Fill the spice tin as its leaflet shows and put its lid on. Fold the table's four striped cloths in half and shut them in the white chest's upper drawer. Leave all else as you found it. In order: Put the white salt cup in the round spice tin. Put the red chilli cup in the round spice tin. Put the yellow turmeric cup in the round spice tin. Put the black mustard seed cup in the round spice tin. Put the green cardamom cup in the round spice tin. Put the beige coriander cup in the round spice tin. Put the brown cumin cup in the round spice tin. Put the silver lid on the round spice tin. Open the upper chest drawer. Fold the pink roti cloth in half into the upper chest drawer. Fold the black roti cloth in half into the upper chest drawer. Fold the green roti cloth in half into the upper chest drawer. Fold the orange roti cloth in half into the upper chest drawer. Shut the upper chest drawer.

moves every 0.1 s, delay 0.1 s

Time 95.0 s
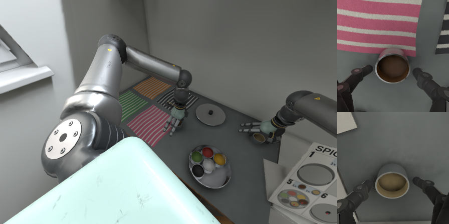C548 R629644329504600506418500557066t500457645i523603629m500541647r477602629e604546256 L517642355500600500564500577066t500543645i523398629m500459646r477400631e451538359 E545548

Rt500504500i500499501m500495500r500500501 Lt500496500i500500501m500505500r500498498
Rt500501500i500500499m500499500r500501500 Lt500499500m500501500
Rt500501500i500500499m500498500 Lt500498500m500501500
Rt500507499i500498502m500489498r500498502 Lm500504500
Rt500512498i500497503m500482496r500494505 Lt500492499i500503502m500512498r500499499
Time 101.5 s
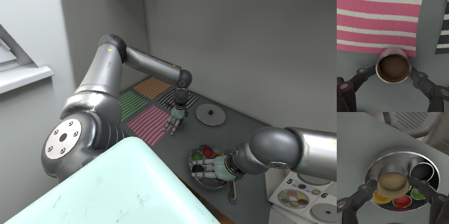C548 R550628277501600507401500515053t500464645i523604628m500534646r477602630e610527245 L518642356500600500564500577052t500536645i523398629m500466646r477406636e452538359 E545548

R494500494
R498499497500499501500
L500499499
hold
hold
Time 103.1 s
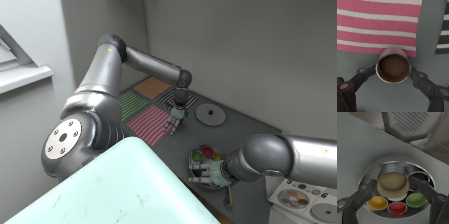C548 R548632275500600507401500513053t500464645i523604628m500534646r477602630e610530247 L517642356500600500564500577052t500536645i523398629m500466646r477406636e452538359 E545548

hold
hold
R500499498
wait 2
R500500499
R500502499
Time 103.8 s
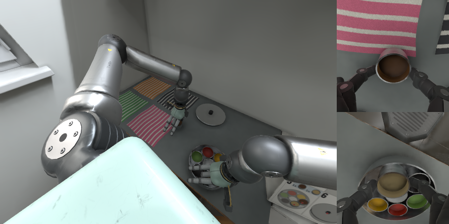C548 R549633275500600507401499514053t500464645i523604628m500534646r477602630e610530247 L518642356500600500564500577052t500536645i523398629m500466646r477406636e452538359 E545548

R500503499
R500504498
R499505498
R499506498
R499506499
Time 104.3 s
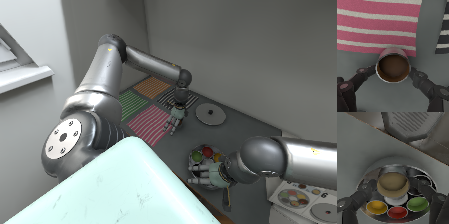C548 R548636275500600507401500514053t500464645i523604628m500534646r477602630e610532248 L518642356500600500564500577052t500536645i523398629m500466646r477406636e452538359 E545548

R499505499
R499505499
R499505499
R499505499
R499504499
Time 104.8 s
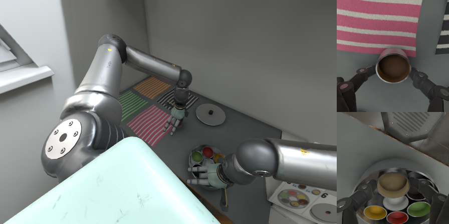C548 R548638275500600507401499514053t500464645i523604628m500534646r477602630e610535249 L517642356500600500564500577052t500536645i523398629m500466646r477406636e452538359 E545548

R499503498
R499502498
R498502499
R498502499
R499501499
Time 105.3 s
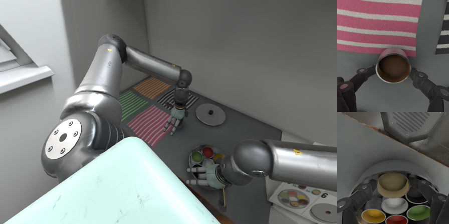C548 R547640275500600507401499513053t500464645i523604628m500534646r477602630e609536250 L518642356500600500564500577052t500536645i523398629m500466646r477406636e452538359 E545548

R500500499
hold
hold
Rt500492500m500509500r500502498
Rt500487499m500513499
Rt500484498m500515499
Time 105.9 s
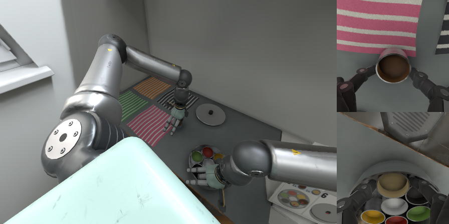C548 R547640275500600507401499514062t500459645i523604628m500539646r477602629e609537250 L518642356500600500564500577052t500536645i523398629m500466646r477406636e452538359 E545548

R500500499t500492500m500508500r500502498
Rt500502500m500498500
Rt500507501m500490501
R500499499500500499500m500491501
hold
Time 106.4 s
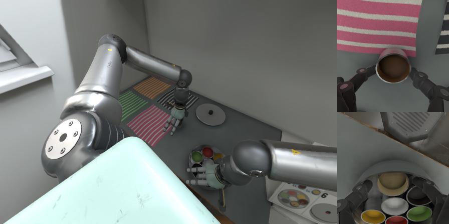C548 R547641275501600507401500514066t500456645i523604628m500540647r477602629e609537250 L517642356500600500564500577052t500536645i523398629m500466646r477406636e451538359 E545548

Rt500503500
Rm500499500
R500500498
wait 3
R500496499
R500492499
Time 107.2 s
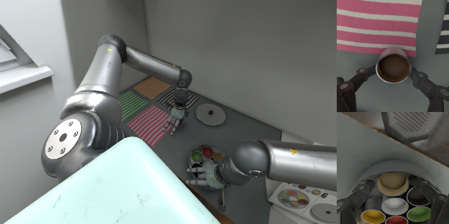C548 R547640275501600506401500513061t500459645i523604628m500537647r477602629e609536250 L518642356500600500564500577052t500536645i523398629m500466646r477406636e452538359 E545548

R500486499
R500481498
R499478498e502481493
R499479498
R499483499
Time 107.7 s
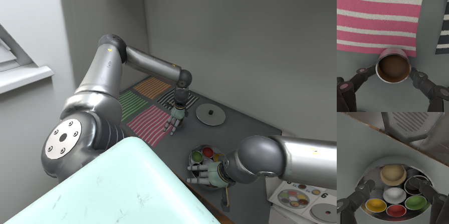C548 R547630275501600507401500513061t500459645i523604628m500537647r477602629e609528248 L518642356500600500564500577052t500536645i523398629m500466646r477406636e452538359 E545548

R500490499
hold
hold
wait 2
R500499498 L500498499i500498499r500494495
R502499496 L500497499
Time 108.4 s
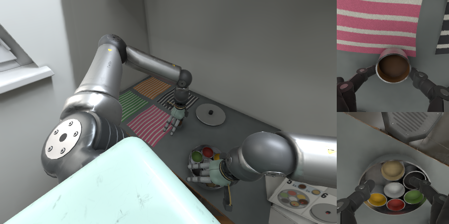C548 R547628275501600506401500514061t500459645i523604628m500537647r477602629e609527247 L518642356500600500564500577052t500536645i523397629m500466646r477405636e452538359 E545548

R507498492500501500500 L500493498r500494495
R512497488500502500500 L500489498r500494495
R516496485499503501500 L501485498r500494495
R518496482499503501500 L501482498
R519496481499503500500 L501481498
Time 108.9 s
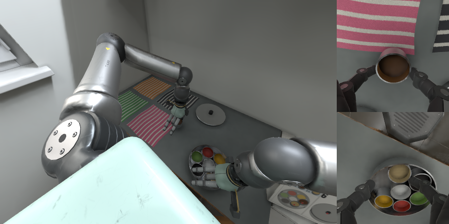C548 R553627270501600505401500517061t500459645i523604628m500537647r477602629e615526239 L518637355500600500564500577052t500536645i523396628m500466646r477398630e450536359 E545548

R520496480499503500500 L500481498
R520496481499503500500 L501482498
R519496482499502500500e513496473 L502485496
R517497484499502500500 L504489493
R512498487e514519482 L505494490
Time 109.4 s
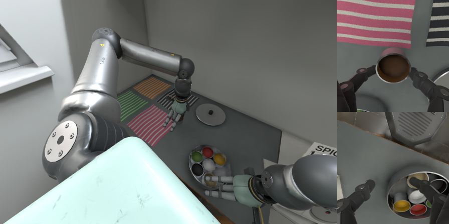C548 R564625260500600504402500522061t500459645i523604628m500537647r477602629e623525225 L519628354500600500564500577052t500536645i523396628m500466646r477398630e450533358 E545548

R510498489499501500500e519550485 L506497489
R508499493e512543491 L507497489
Re504519497 L505497491
R500499499500501499500
hold
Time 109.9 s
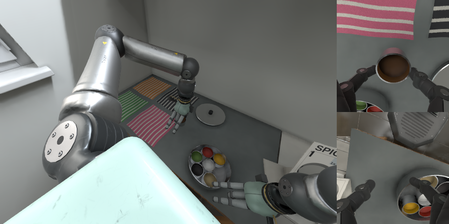C548 R567625257500600503403499523061t500459645i523604628m500537647r477602629e628540221 L521627350500600500564500577052t500536645i523396628m500466646r477398630e452532358 E545548

hold
hold
R502500499e501497497 L502499498500499500500
R504500499e502493494 L503499495
R512498499500501500500e503488486 L508499488
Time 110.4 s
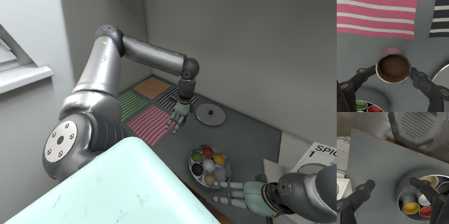C548 R568625257501600502403500524061t500459645i523604628m500537647r477602629e628538220 L522627350500600500563500577052t500536645i523396628m500466646r477398630e453532358 E545548

R521497499499502500500e505485478 L513498481500499500500
R529497498499503501500e503481471 L518498475500498500500
R533498496499504501500e501478469 L521499471500498500500
R533498490499503500500e501479467 L522499468
R531498484499503500500e500482465 L522499468500499500500
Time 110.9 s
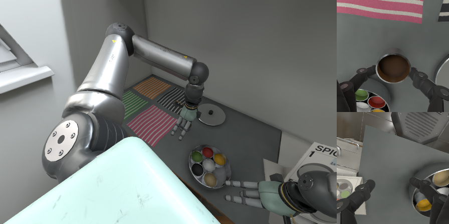C548 R581624257500600500404500529061t500459645i523604628m500537647r477602629e629527205 L530627338500600500561500579052t500536645i523396628m500466646r477398630e467530358 E545548

R529498478500503500500e500488460 L521499468
R528498475500502500500e501498458 L521499467
R526499475500502500500e501506461 L520499467
R524500477 L520499467
R518500482500502499500 L520499468
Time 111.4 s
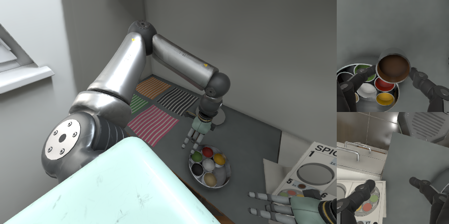C548 R597624245499600500405499533061t500459645i523604628m500537647r477602629e630527183 L542627321500600500561500579052t500536645i523396628m500466646r477398630e486528355 E545548

R511499488 L519500467e536497486
R504499495 L518500467
R501499498 L518499468
L518500467
L517500467
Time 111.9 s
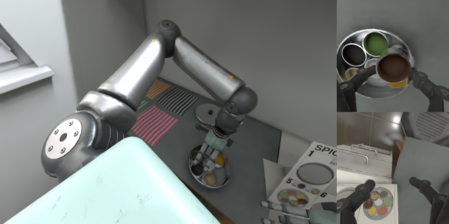C548 R601624241500600500406500534061t500459645i523604628m500537647r477602629e629528178 L554627301500600500561500579052t500536645i523396628m500466646r477398630e504528347 E545548

L517500466
L517500468
L515499472e525493477
L511499479e519486477
L506499487e510490487
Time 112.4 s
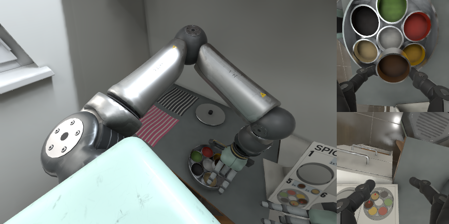C548 R601624241500600500406500534061t500459645i523604628m500537647r477602629e629528178 L563628286500600500561500579052t500536645i523396628m500466646r477398630e519525336 E545548

L502499494
R498499501
L499500500
hold
hold
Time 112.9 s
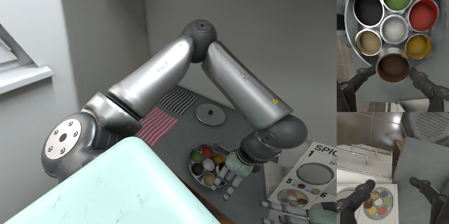C548 R601624241500600500406500534061t500459645i523604628m500537647r477602629e629528178 L564628284500600499561501579052t500536645i523396628m500466646r477398630e520525334 E545548

L499499500501500500500
hold
R498499501
L498499500
R498499501
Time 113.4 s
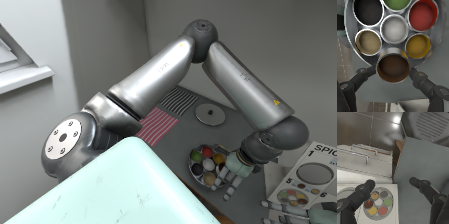C548 R601624241500600500406500534061t500459645i523604628m500537647r477602629e629528179 L564628284500600500561500579052t500536645i523396628m500466646r477398630e521525334 E545548

hold
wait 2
L498500500
L498502499
L498503499
L498503499
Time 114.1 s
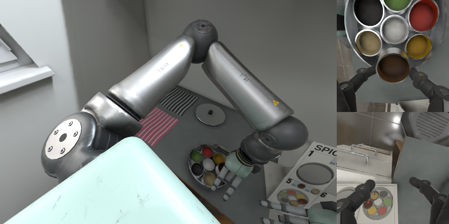C548 R601624241500600500406500534061t500459645i523604628m500537647r477602629e629528179 L564629283500600500561500579052t500536645i523396628m500466646r477398630e521525334 E545548

L499503499
L499503499
L499503500
L499503500
L499502500
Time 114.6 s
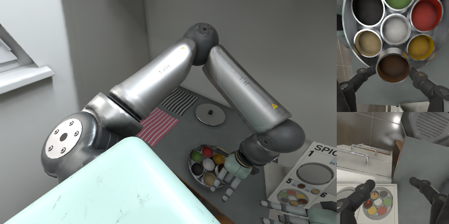C548 R601624241500600500406500534061t500459645i523604628m500537647r477602629e629528179 L564631283500600500561500579052t500536645i523396628m500466646r477398630e522527334 E545548

L499502499
hold
L499500500
hold
hold
hold
